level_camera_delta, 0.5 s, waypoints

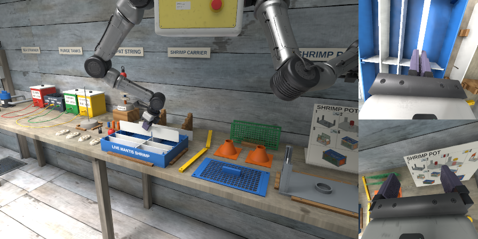R 685 124 893, 37 61 70, 88 1 -47, 94. L -179 413 1106, -42 88 22, 46 0 89, 3. Base. Camera 532, 0 32 95, 100 0 0

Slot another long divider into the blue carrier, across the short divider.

R500500500 L501546500500500501497
